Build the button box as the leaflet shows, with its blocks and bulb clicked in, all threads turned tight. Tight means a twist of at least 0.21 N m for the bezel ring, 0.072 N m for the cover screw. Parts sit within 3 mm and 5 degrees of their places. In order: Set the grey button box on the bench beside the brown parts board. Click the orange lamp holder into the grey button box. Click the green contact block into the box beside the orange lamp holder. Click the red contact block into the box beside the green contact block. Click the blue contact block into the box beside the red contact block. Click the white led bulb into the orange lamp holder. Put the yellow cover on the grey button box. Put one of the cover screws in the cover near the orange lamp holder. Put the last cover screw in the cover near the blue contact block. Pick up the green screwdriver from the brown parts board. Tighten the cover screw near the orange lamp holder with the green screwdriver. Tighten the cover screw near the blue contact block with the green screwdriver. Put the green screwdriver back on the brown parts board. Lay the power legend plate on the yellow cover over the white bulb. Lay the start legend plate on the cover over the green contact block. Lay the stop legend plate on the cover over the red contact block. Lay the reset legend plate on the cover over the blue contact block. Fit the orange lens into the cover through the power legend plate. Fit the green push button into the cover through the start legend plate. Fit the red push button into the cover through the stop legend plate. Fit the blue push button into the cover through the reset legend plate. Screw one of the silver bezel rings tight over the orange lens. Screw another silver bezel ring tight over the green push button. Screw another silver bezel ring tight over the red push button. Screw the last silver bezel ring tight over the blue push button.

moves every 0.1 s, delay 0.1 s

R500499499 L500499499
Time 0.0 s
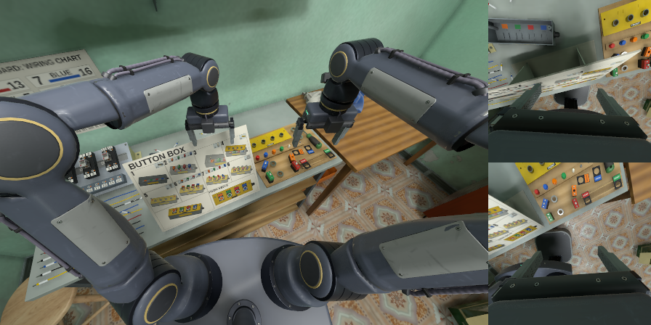C554 R552598335500600500600500508110e577533261 L475609346500600500600500508110e437534279 E496555

R500497499 L500497499
R499490499e500491501 L500490499e500491500
R499481499e500482500 L499481499e500482500
R499474499e500477500 L499474499e500477500
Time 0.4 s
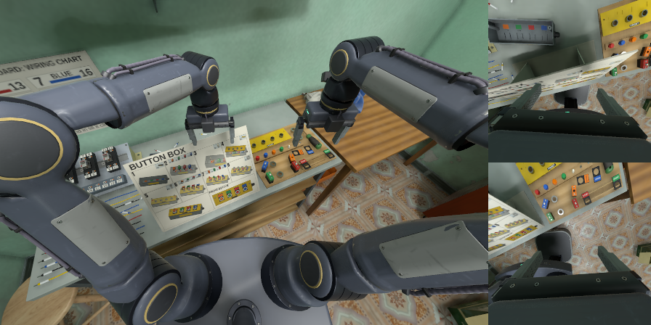C554 R552598335500600500600500508110e577534261 L475608346500600500600500508110e437535279 E496555

R500474498e500478500 L499474499e500478500
R500474499e500478500 L500474499e500478500
R500478499e500478501 L500478499e500478500
R499480499e500478501 L500480499e500478501
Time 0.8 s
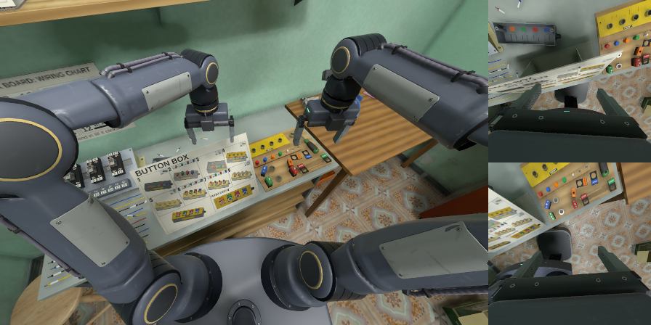C554 R552596335500600500600500507110e577534261 L475607346500600500600500508110e437535278 E496555

R499486499e500479501 L500486498e500479502
R500492499
L499498499
hold
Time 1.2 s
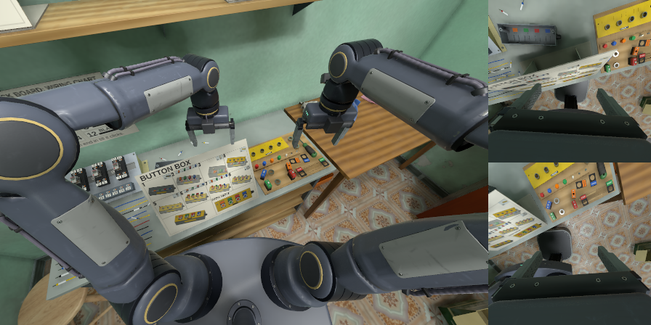C554 R552599335500600500600500508110e577533261 L475610346500600500600500508110e437534279 E496555

hold
hold
L493502503500503500460
L484506509500506500460
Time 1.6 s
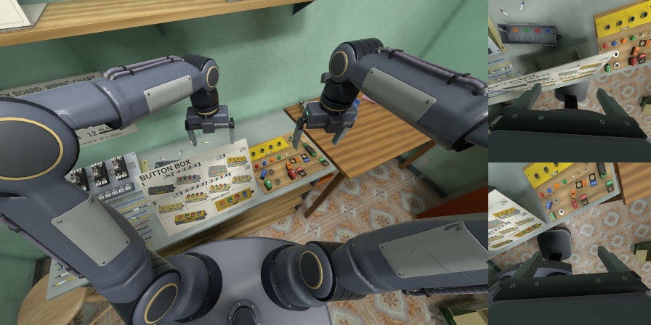C554 R552598335500600500600500508110e577533261 L474609346500600500600500507110e437534279 E496555

L472511517500511500460
L462514523501515500500
L453517528501518500500
L450519531500520500460
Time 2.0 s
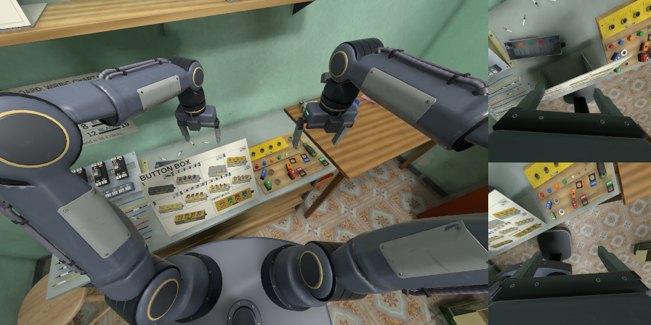C554 R552598335500600500600500508110e577533261 L464613352500600500600500493096e434536282 E496555

L448521533500521500460
L450523531501523500460
L452529529501527500472
L456535527501531501500
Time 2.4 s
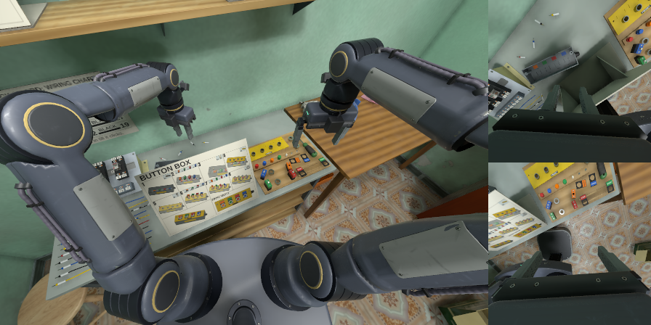C554 R552598335500600500600500508110e577533261 L441624367501600500591499460031e428542291 E496555

L463543524501535501500
L469549520501539500500
L475554515500542500500
L480554512500540500500
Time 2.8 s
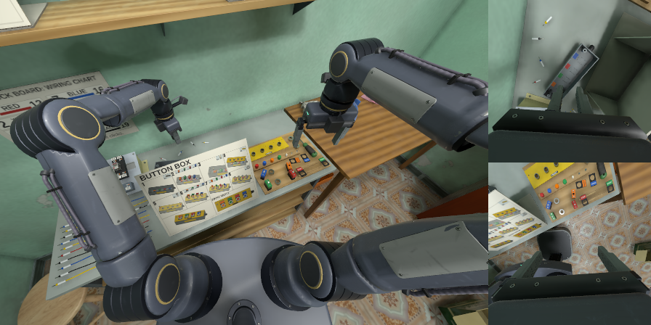C554 R552598335500600500600500508110e577533261 L426642377501600500560500420025e421554303 E496555

L485553509501535500500
L489549506501527500500
L493543504501517501500
L497537502501509501500
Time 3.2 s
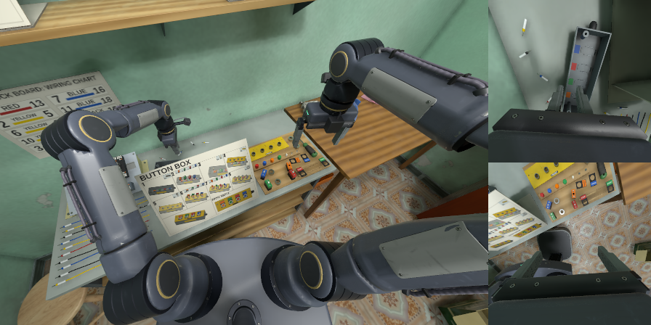C554 R552598335500600500600500508110e577533261 L421662380501600500522500402025e415566311 E496555

L499529500
L500521499500501500500
L500511499
hold
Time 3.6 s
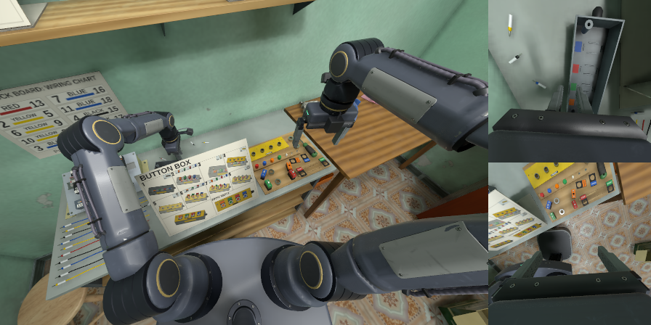C554 R552598335500600500600500508110e577533261 L420675381500600500514500401025e414574315 E496555

hold
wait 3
L501498499
hold
L500498498
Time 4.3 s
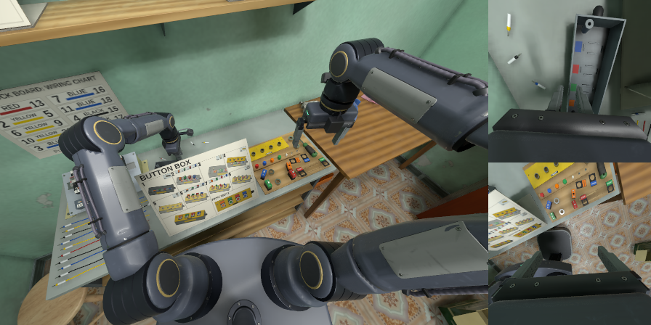C554 R552598335500600500600500508110e577533261 L420676381500600500514500401025e414574315 E496555

hold
L500499499
hold
hold
hold
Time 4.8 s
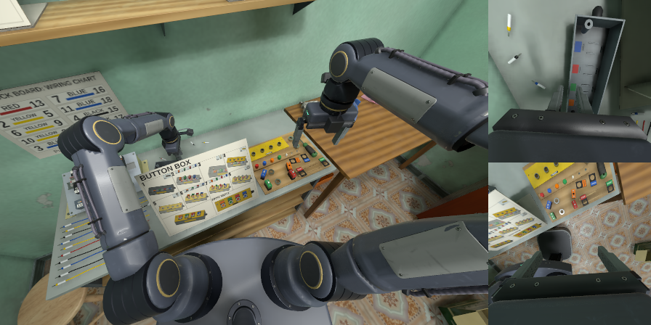C554 R552598335500600500600500508110e577533261 L420675381500600500514500401025e414574315 E496555

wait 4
L500506499
L500513499
L500520499
L500522500
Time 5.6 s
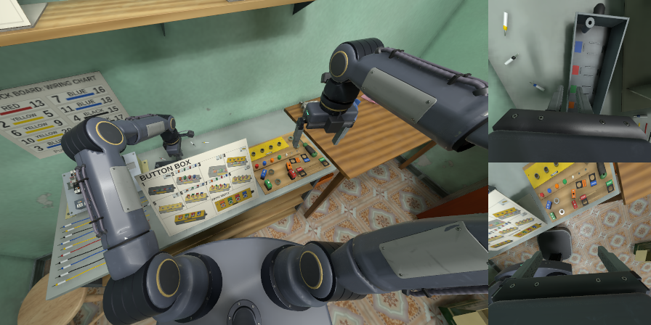C554 R552598335500600500600500508110e577533261 L420679381500600500514500401025e414575316 E496555

L500521499
L500515499
L500508499
hold
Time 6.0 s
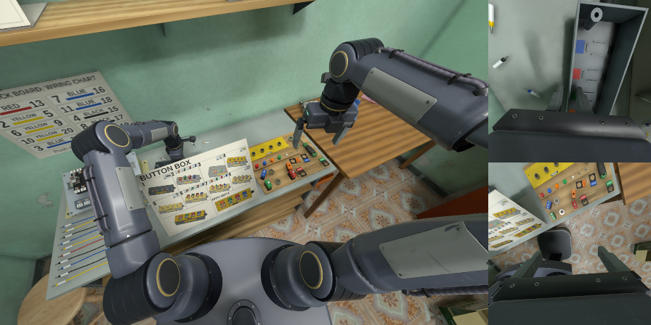C554 R552598335500600500600500508110e577533261 L420687381500600500514500401025e414580318 E496555

hold
L500499499500500500475
hold
L500499499
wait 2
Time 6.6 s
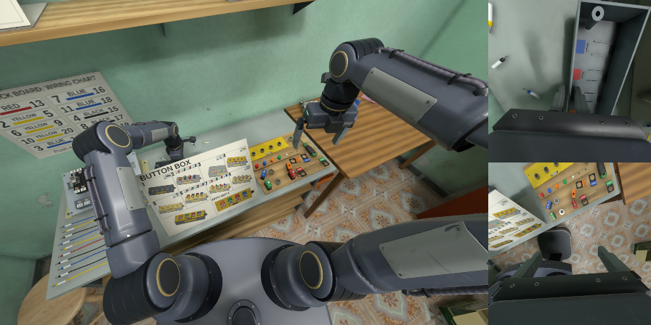C554 R552598335500600500600500508110e577533261 L420687381500600500514500401011e414581319 E496555

hold
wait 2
L500492499
L500483499
L500472501500498500500
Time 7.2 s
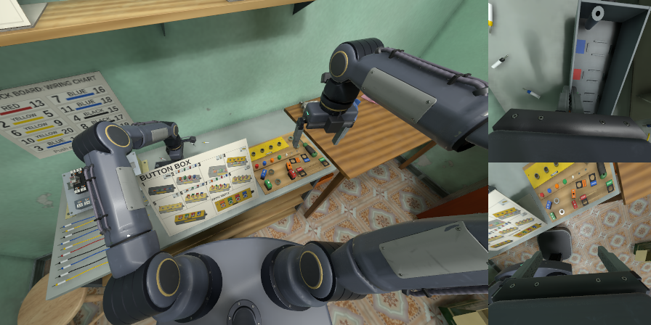C554 R552598335500600500600500508110e577533261 L420687381500600500514500401003e414580318 E496555

L500465501499495499500
L499463504499489499500
L498464507500483500500
L497470509500479500500
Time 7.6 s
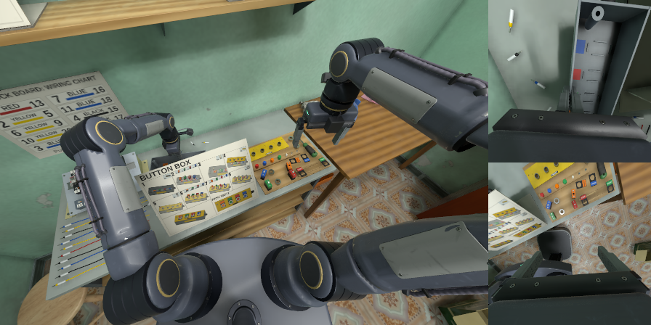C554 R552598335500600500600500508110e577533261 L420675382501600500522500402003e415574315 E496555

L497474509499476500500
L496478510499475500500
L497480510500477500500
L498485508500481500500
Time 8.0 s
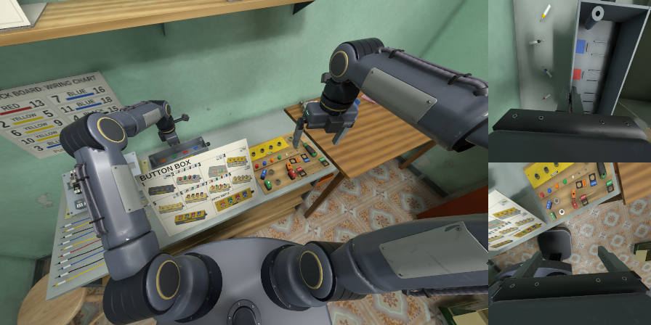C554 R552598335500600500600500508110e577533261 L418664386500600500553500415003e418571315 E496555

L498488505500486500500
L499493502500493500500
L500496499500498499500
hold
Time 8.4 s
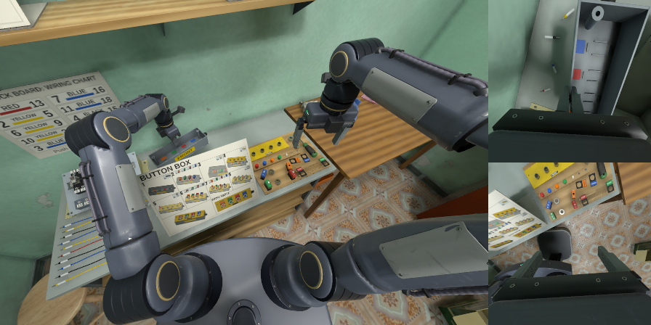C554 R552598335500600500600500508110e577533260 L417660389500600501570501428003e420571316 E496555

hold
hold
hold
L501497499499500499500
hold
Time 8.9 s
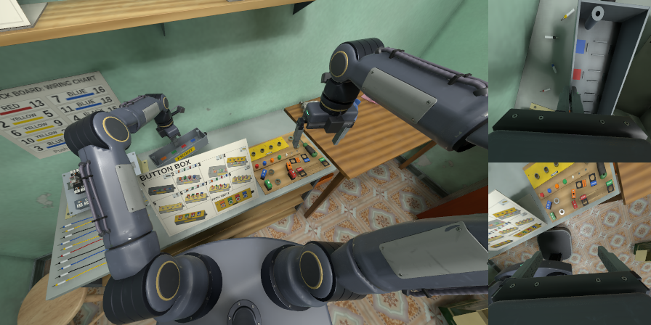C554 R552598335500600500600500508110e577533260 L417660389500600501570500428003e419571316 E496555

hold
hold
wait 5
B501497499
B504489496
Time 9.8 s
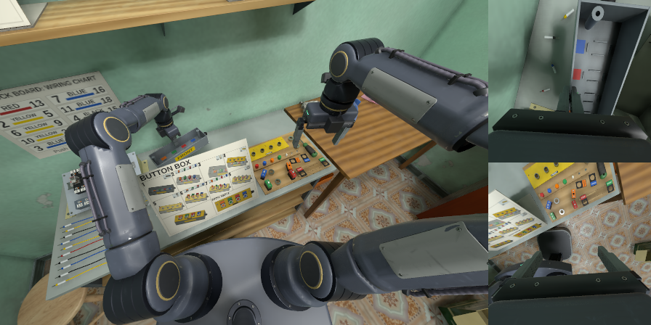C554 R552598335500600500600500508110e577533261 L417660389500600500570500428003e420572316 E496555

B508477492
L503497500 B512464487
B515452483
B518445480
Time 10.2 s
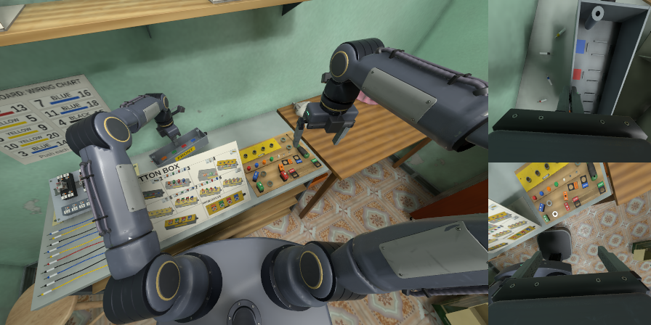C554 R553598335501600500600499508110e579533261 L418660389501600500570500428003e421572317 E496555

B520440478
B520437477
B520437478
B519439478
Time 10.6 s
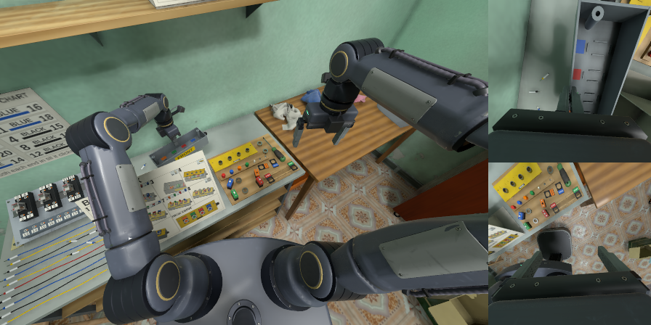C554 R552598335500600500600500507110e577533260 L417660389500600500569500428003e419572316 E496555

B517447481
B515454483
B511466488
B507479492
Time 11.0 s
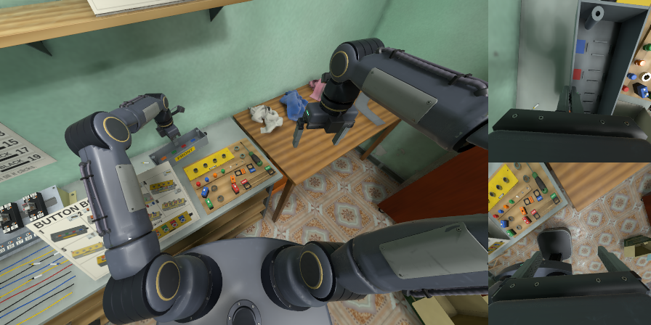C554 R552598335500600500600500508110e574533260 L417660389500600500570500428003e416571314 E496555

B504490496
B504494497
B509487495
B516476491
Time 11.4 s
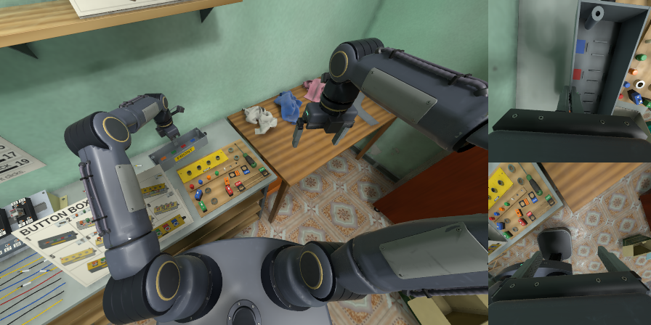C554 R552598335500600500600500508110e577533261 L417660389501600500570500428003e420571316 E496555

B523467487
B528458484
B532453482
B535447479
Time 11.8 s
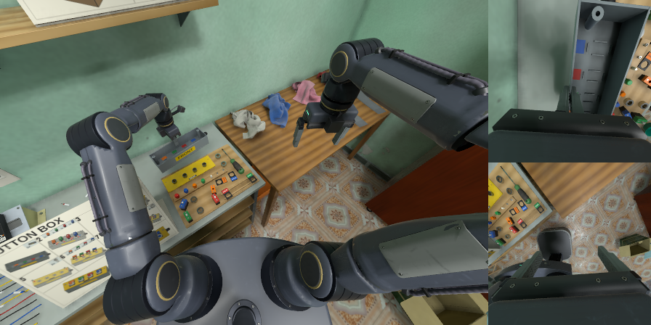C554 R552598335500600500600500508110e577533261 L418660389501600500569500428003e420572317 E496555

B537445478
B539442477
B538444478
B536446479
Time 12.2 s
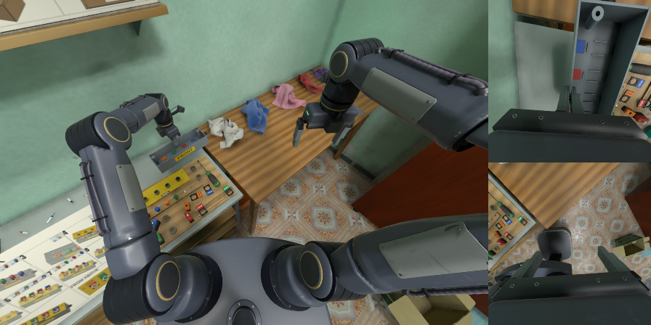C554 R552598335500600500600500508110e574533259 L417660389500600500570500428003e416572313 E496555

B533450480
B530455482
B525463485
B520472489
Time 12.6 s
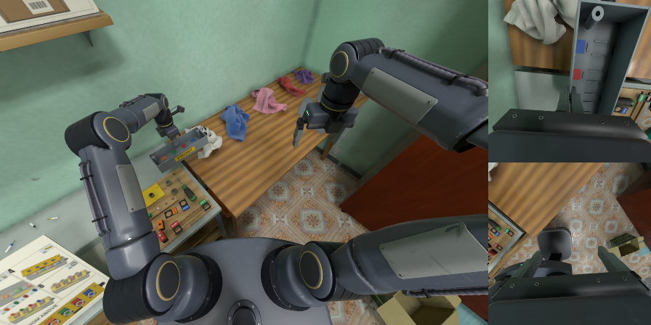C554 R552598335500600500600500508110e575533259 L417660389500600500570500428003e417571314 E496555

B513482493
hold
hold
hold
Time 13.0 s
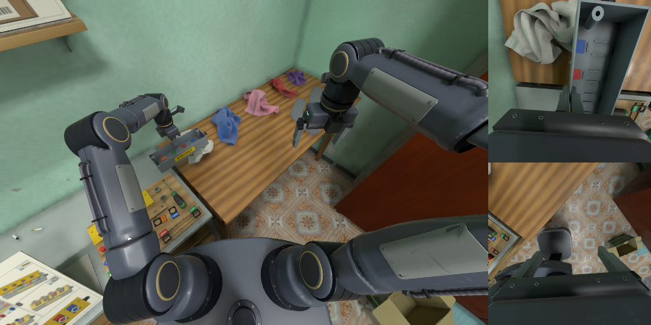C555 R552598335500600500600500508110e576533260 L417660388500600500570500428003e419571315 E496555

hold
hold
hold
hold
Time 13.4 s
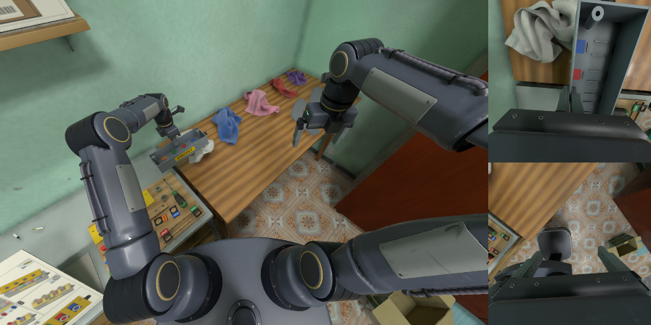C554 R552598335500600500600500508110e577533260 L417660389500600500570500428003e419572316 E496555

hold
L500497499 E506500
E525500
E556501
E591501
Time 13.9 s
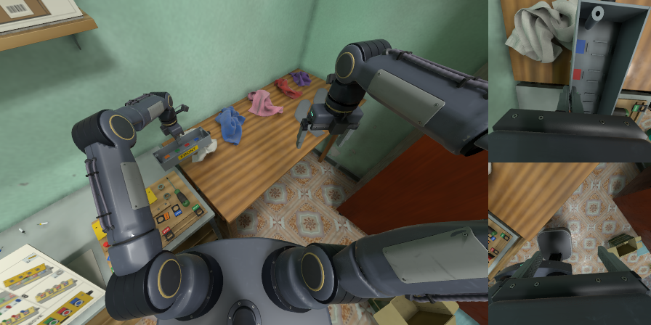C554 R557598333500600500600500503110e578533257 L425660393500600500566500425003e424572320 E498555

E621501
E642501
E650502
E644502
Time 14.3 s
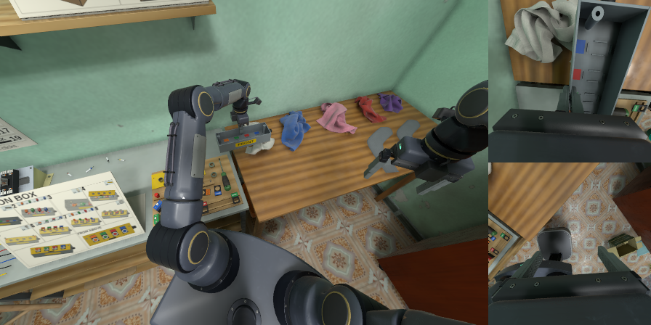C555 R598598294500600500590500456110e582533217 L510660409500600500523500403003e475572345 E526555

E626502
E597501
E561500
hold
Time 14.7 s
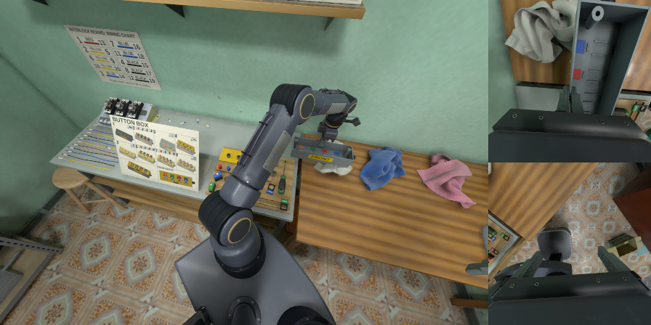C555 R617598237500600500556500417110e565533178 L597660381500600500472500404003e534572343 E556555

hold
hold
hold
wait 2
L492498504
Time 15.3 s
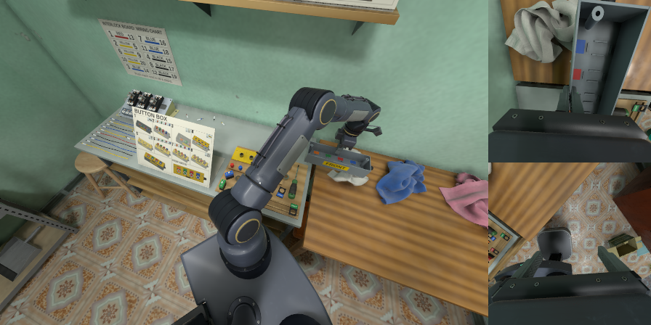C555 R617598229500600500550500414110e561533174 L607660374500600500466500406003e542572340 E560555

L483498510
L471498520
L463497527
L457498531
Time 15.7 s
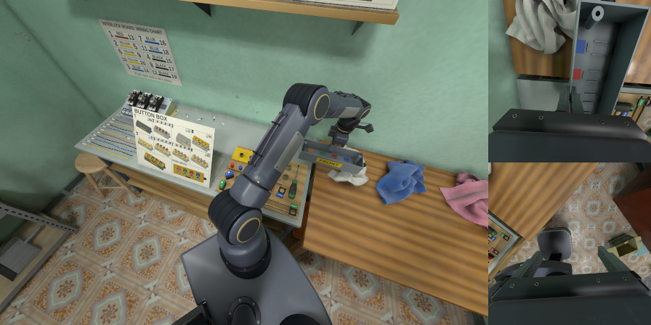C555 R617598229500600500550500414110e561533174 L599660380500600500466500406003e538570342 E560555

L454498533498500501500
L452498533
L453498533
L453498533
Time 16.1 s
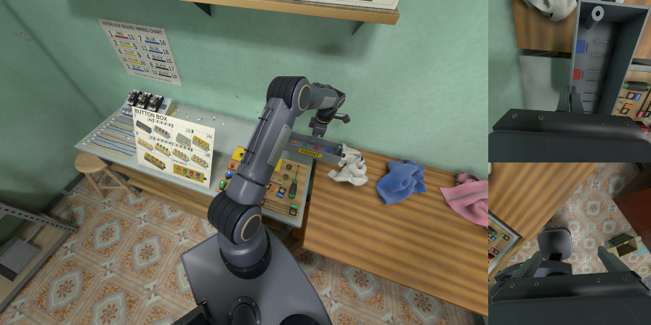C555 R617598229500600500550500414110e561533174 L580661394500600498465498406003e528568348 E560555

L454499533
L454501532499499501500
L456504530
L460509525
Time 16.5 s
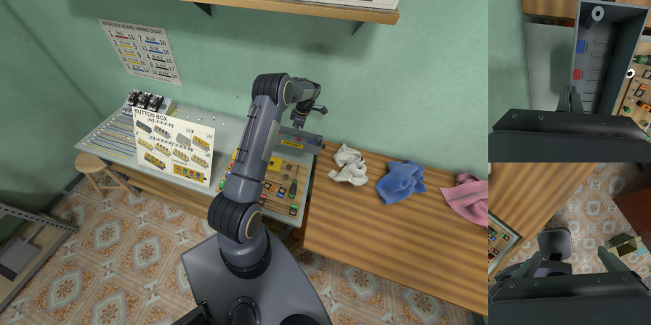C555 R617598229500600500550500414110e561533174 L562662408499600498466498406003e518569353 E560555

L465514519
L470519514
L473522512
L477523508
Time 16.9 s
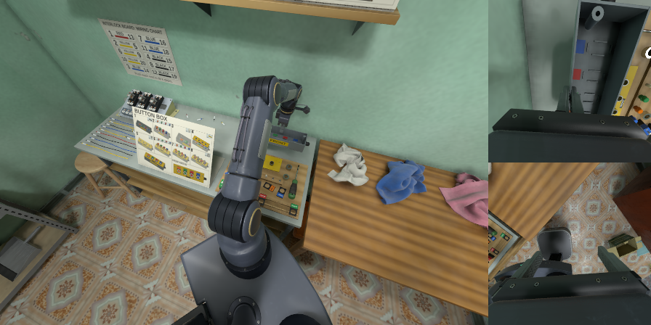C555 R617598229500600500550500414110e561533174 L548669416499600498466498406003e512574357 E560555

L480522506
L483519504
L488513503
L493505500
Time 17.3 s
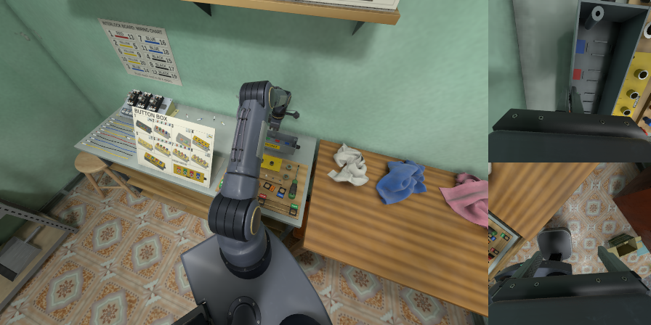C555 R617598229500600500550500414110e561533174 L540679419499600498466498406003e509579361 E560555

hold
hold
hold
hold
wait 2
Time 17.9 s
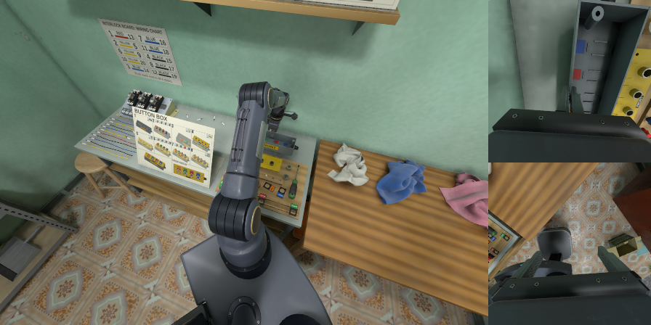C555 R617598229500600500550500414110e561533174 L539681419499600498466498406003e508580361 E560555

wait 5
L500502498
L500506498
L499510498
L499508499
L499507498
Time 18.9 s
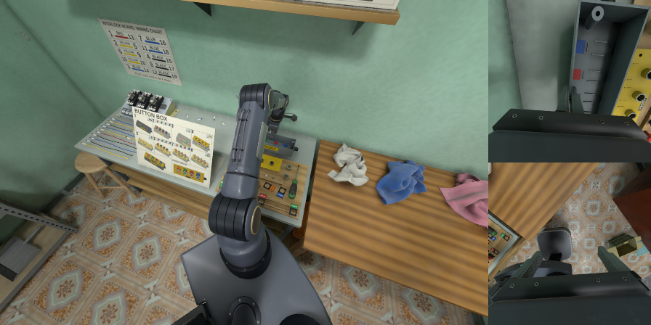C555 R617598229500600500550500414110e561533174 L539684419499600498466498406003e509582362 E560555

L500504499
L499502499
L500501499
hold
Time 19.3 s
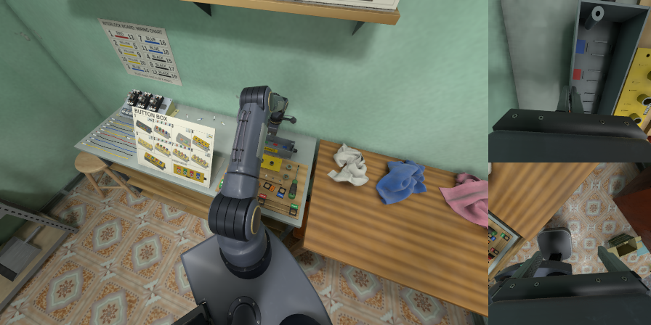C555 R617598229500600500550500414110e561533174 L539687419499600498466498406003e509584363 E560555

hold
hold
L500497499
hold
hold
